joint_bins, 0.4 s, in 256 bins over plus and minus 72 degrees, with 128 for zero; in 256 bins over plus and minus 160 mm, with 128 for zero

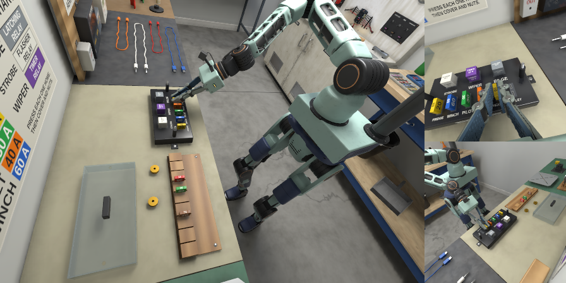R joints 99 75 68 129 -147 33 -104, 508 -277 933, 75 -13 -65, -16 -99 1, 12. Torso joints 415. Base. Camera 722 289 1445, -40 -50 -77, -90 38 21

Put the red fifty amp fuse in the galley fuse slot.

128 127 128 128 129 127 128 40 128 128 128 128
